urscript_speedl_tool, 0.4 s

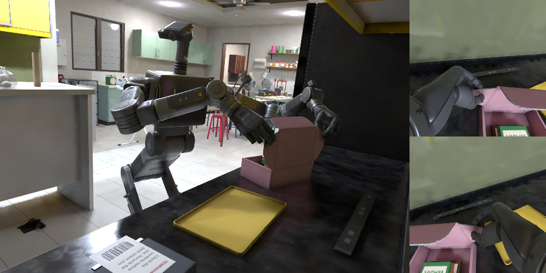R 218 192 853, 67 71 21, 30 0 -95, 12, tips 15 32 124, 24 60 125, 7 58 125, -10 41 66, -22 39 59. L 457 193 1013, -44 71 -54, -78 0 63, 9, tips 15 -34 124, 24 -56 126, 7 -59 125, -10 -40 66, -21 -39 60. Base. Camera 371, 2 23 97, 100 -8 0

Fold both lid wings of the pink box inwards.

speedl(in_tool([0.000, -0.001, -0.001, 0.00, 0.00, 0.00]), a=5) # right
rq_move(255) # right
set_thumb([0.000, 0.012, 0.000]) # right
set_index([0.000, -0.015, 0.000]) # right
set_middle([0.000, -0.009, 0.000]) # right
set_ring([0.000, 0.000, 0.000]) # right
set_little([0.000, 0.000, 0.000]) # right
speedl(in_tool([0.003, 0.002, 0.001, 0.00, 0.00, 0.00]), a=5) # left
rq_move(255) # left
set_thumb([0.000, -0.015, -0.002]) # left
set_index([0.000, 0.009, -0.002]) # left
set_middle([0.000, 0.011, 0.000]) # left
set_ring([0.000, 0.000, 0.000]) # left
set_little([0.000, 0.000, 0.000]) # left
set_base([0.000, 0.000, 0.000])
